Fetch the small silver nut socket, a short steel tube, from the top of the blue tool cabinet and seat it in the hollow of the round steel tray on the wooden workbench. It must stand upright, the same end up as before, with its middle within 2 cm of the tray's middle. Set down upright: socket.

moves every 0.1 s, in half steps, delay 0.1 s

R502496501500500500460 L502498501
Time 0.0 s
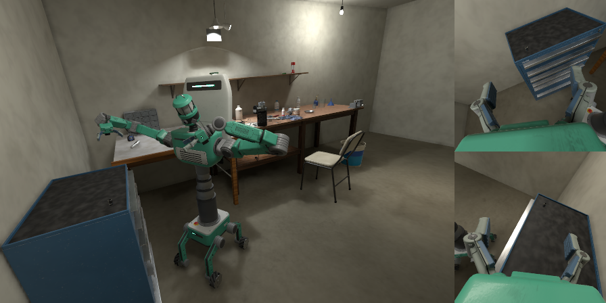C519 R311574571554546429422494437116e297580687 L440577507412543481480502598116e565587518

R506502492502502501460
R513508475506504502460
R521516454509508504500
R529522432514510505460
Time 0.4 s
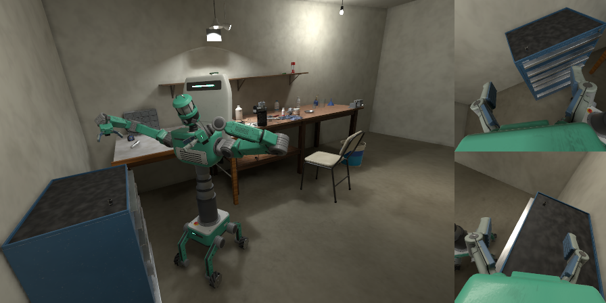C519 R312575567552548429421496439105e297578685 L440577507412543481480503598116e565587518

R536526420515512506460
R536530413517514507477
R536532413517516507500e518440417
R536532413518516506500e523444410
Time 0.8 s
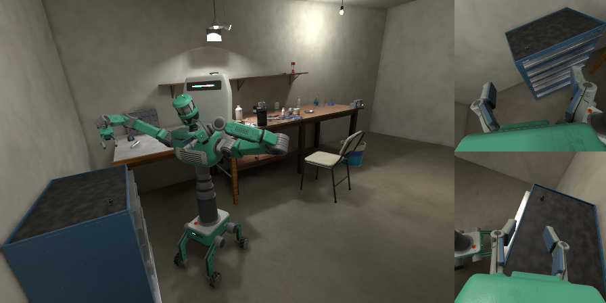C519 R319582549543559432416499446050e299565672 L440577507412543481480502598116e565587518

R536534413518516506500e531446404
R536534413517514507500e537450398
R535536414517514507500e544456396
R535534414517516507500e550462393
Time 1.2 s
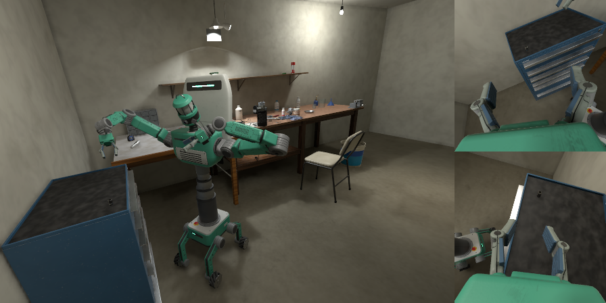C519 R327590529533570437411502455050e306554651 L440577506412543481480502598116e565587518

R534536416517516507500e557470391
R534538416517516507500e575468386
R531542416517516507500e592470384
R531540416517514507500e597484383
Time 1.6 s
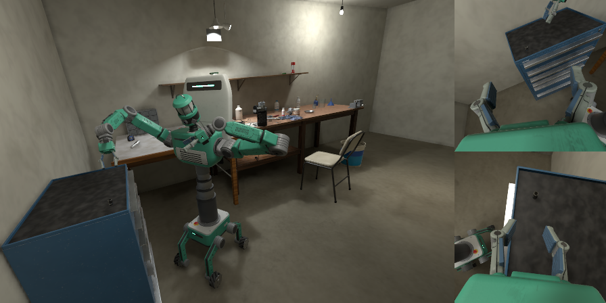C519 R335600510522580444406503466050e319546628 L440577506412543481480502598116e565587518

R532542419517514507500e591508385
R528548421517516507500e588528386
R526550427515516506500e576546395
R523552435514514505500e562560404
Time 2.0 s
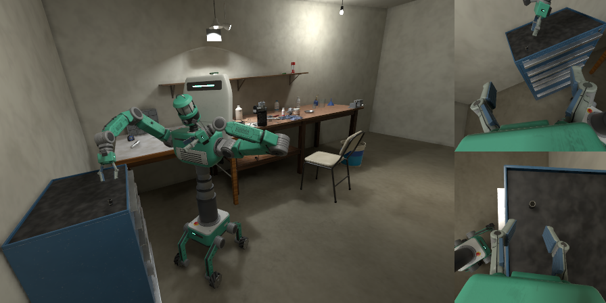C519 R341610492512588454403501477050e339546603 L440577506412543481480502598116e565587518

R515546452511510505500
R508534471508506503500
R503518490503504502500
R500506500
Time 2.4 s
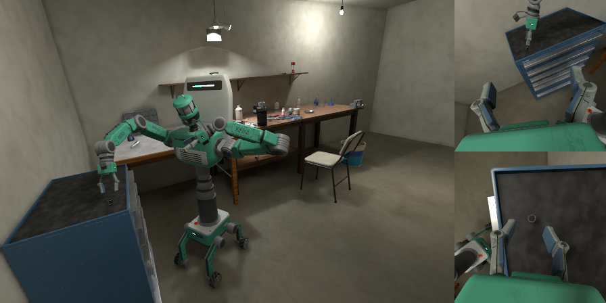C519 R345620482507592461401500483050e349557588 L440577506412543481480502598116e565587518

hold
R499496504500500500500 L499496504
hold
hold
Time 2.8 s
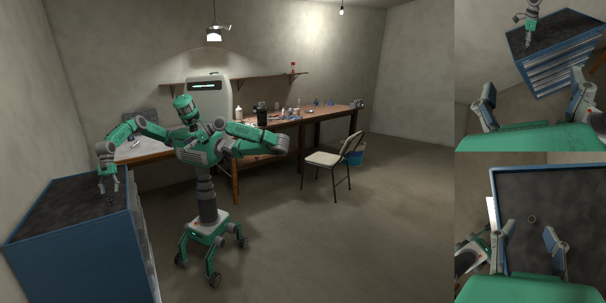C519 R345620482506592461401500484050e350558587 L440577506412543481480502598116e565587518

R500506500
R499520492
R499532487
R501538486
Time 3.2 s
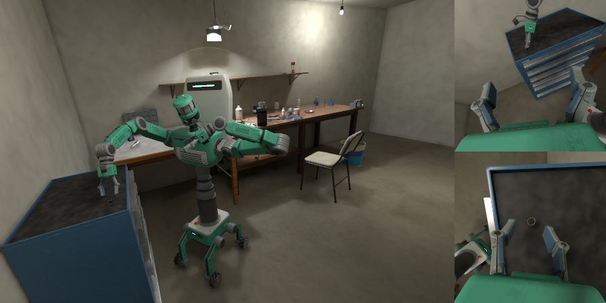C519 R345624480506592461401500484050e350560586 L440577507412543481480502598116e565587518

R501532488
R500522493
R500510497
hold
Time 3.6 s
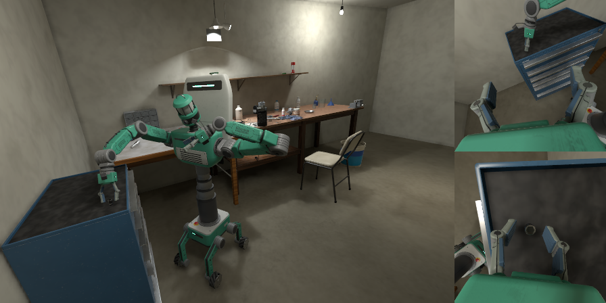C519 R345630477506592462401500484050e350566582 L440577506412543481480502598116e565587518

R500498503
R502496504500502500460
R499498504500502500460
R499498504498500499460
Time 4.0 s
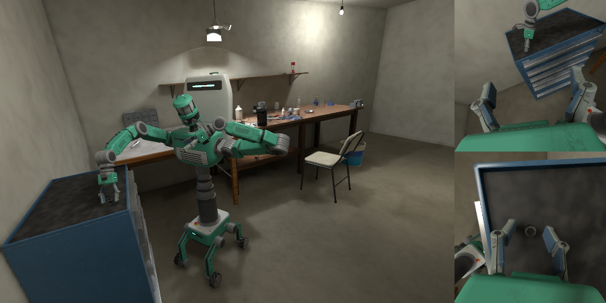C519 R345631477506592462401500484050e351566582 L440577506412543481480502598116e565587518

R499498504498500499460
R500496503500500500472
R500496503
hold
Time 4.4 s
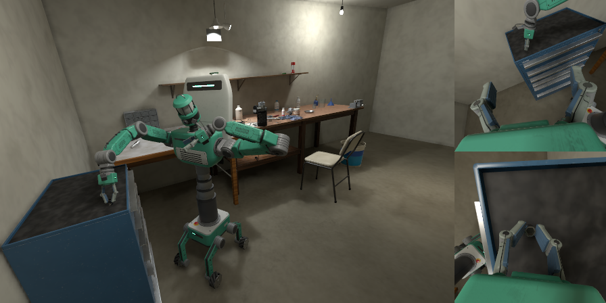C519 R345631476506592461401500484019e351566582 L440577506412543481480502598116e565587518

hold
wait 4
R498496506
R500494507
R500494507
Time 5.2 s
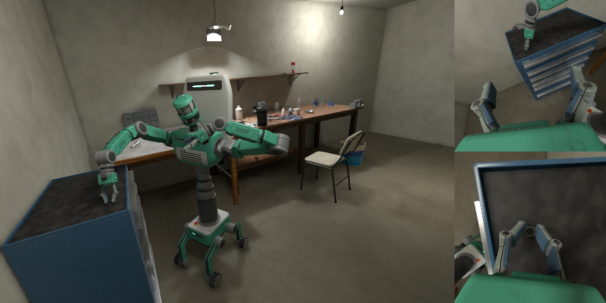C519 R345631477506592461401500484019e351566582 L440577506412543481480502598116e565587518

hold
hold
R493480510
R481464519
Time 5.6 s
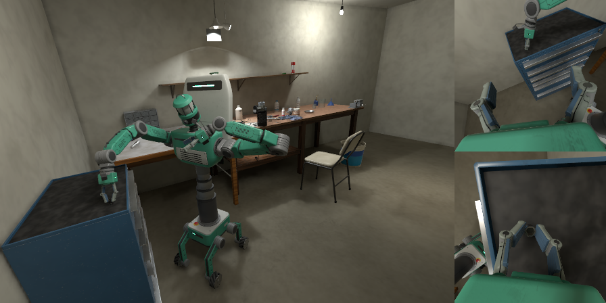C519 R345630477506592462401500484019e351566582 L440577506412543481480502598116e565587518

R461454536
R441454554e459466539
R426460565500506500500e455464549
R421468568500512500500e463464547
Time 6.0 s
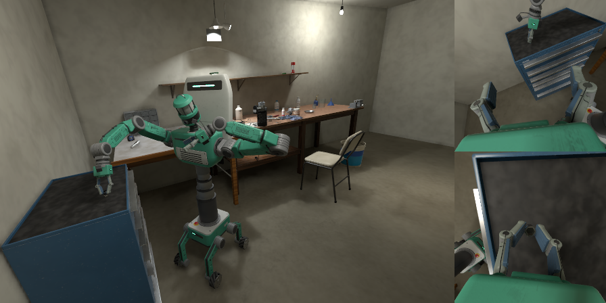C519 R335621485506592461401500485019e345559589 L440577506412543481480502598116e565587518

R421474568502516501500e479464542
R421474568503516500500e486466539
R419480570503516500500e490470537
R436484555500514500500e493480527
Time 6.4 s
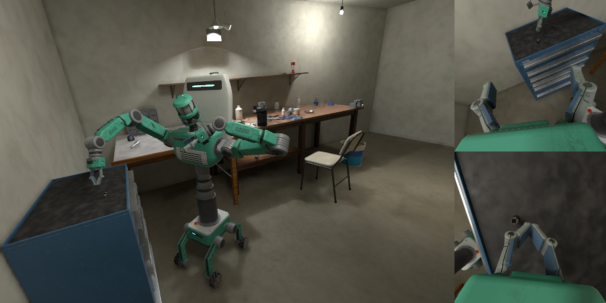C519 R317616500502592461400500496000e339549600 L440577506412543481480502598116e565587518

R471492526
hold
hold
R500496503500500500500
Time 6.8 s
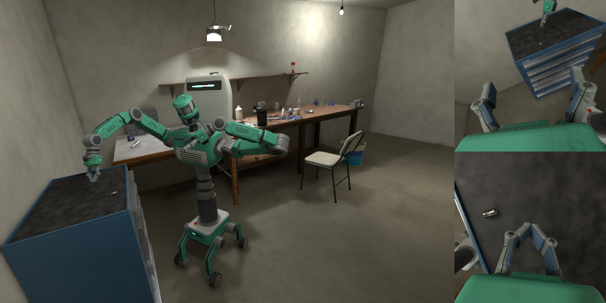C519 R311615505500592461400500501000e338546605 L440577506412543481480502598116e565587518

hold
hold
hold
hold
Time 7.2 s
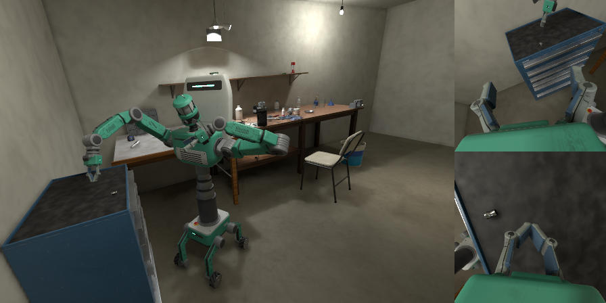C519 R311615505500592461400500501000e338546605 L440577506412543481480502598116e565587518

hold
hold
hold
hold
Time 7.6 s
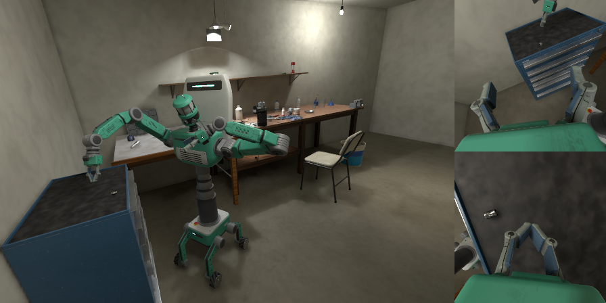C519 R311615505500592461400500501000e338546605 L440577506412543481480502598116e565587518

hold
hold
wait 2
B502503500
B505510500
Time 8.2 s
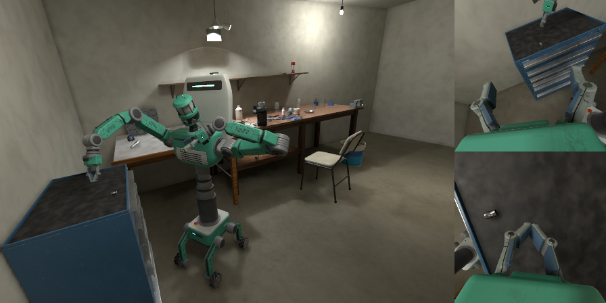C519 R311615505500592461400500501000e338546605 L440577506412543481480502598116e565587518

B510518500
R505498496 B515526500
B519534500
B523541501
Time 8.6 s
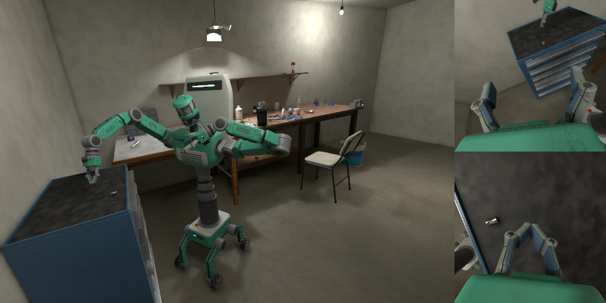C519 R314615498500592461400501501000e341546598 L443576500412544480480503598116e569587511

B526546501
B529550500
B531553500
B533556500
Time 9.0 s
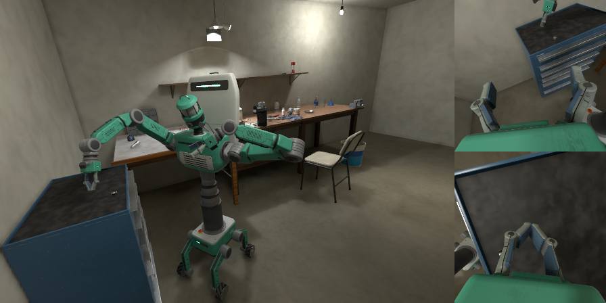C519 R325615477500592461400500501000e352546577 L454577479412543480479502598116e580588491

B533558500
B534560501
B534559501
B533557500
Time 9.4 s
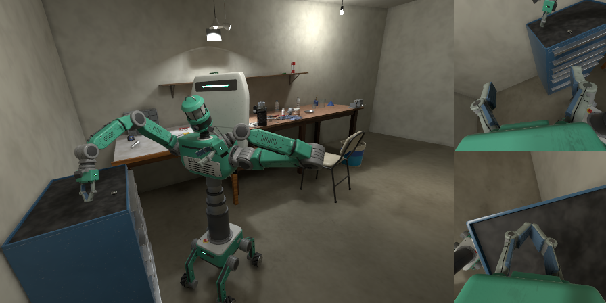C519 R338615451500592461400500501000e365546551 L467577453412543480479503598116e593587465

B531554500
B529551501
B526546501
B523541500
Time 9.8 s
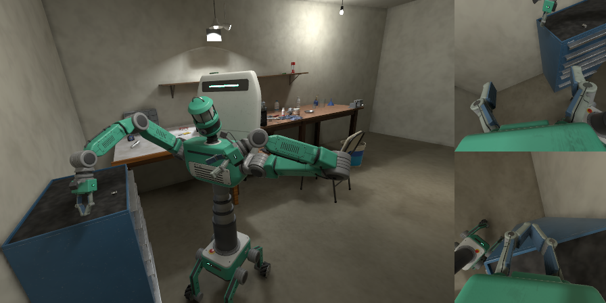C519 R352615425500592461400500501000e377546526 L481577427412543480479502598116e605587440

B520534500
B516527500
B511519500
B506511500
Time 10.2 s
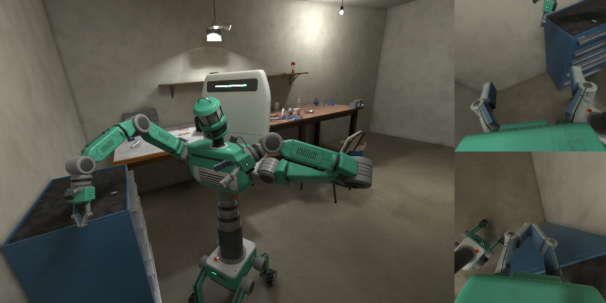C519 R360615409500592461400500501000e385546510 L489577411412543480479502598116e613586424

hold
hold
hold
hold
